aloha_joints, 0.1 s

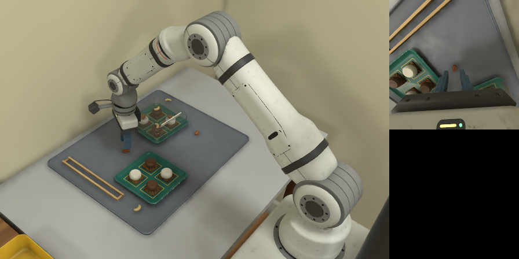R joints 1 51 86 0 44 116, 674 -9 851, -1 0 -100, 89 -46 -1, 27. Torso joints 526. Base. Camera -71 684 1774, 44 -62 -65, -78 -63 7
[0.016, 0.890, 1.498, 0.001, 0.761, 2.033, 0.25, 0.526, 0.000, 0.000, 0.000]

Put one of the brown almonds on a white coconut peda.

[0.016, 0.897, 1.498, 0.001, 0.754, 2.037, 0.25, 0.526, 0.000, 0.000, 0.000]
